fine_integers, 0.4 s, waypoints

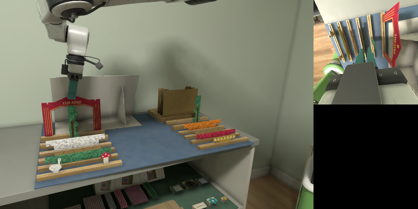R 762 178 225, 8 15 -98, 89 -45 0, 12. Base. Camera -15 637 427, 59 -76 -26, -78 -62 3
76190,17839,22532,-25925,-15946,-2272,1188,0,0,0

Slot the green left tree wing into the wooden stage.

78964,16290,18944,-26039,-15775,-2263,1188,-14,10,1
